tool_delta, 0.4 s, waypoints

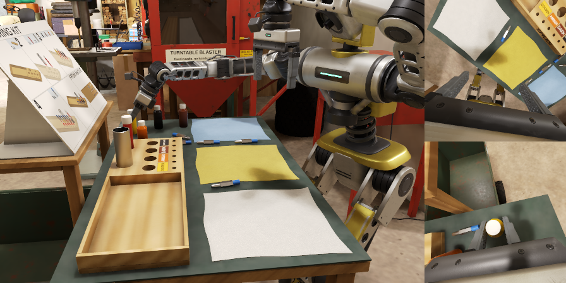R -306 394 1202, -57 82 -5, -11 -1 99, 33. L 150 178 852, 0 100 0, -55 0 83, 110. Base. Camera 453, 0 37 93, 100 1 0

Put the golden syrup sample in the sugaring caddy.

R522497460500500500469 L500500500 B500500500
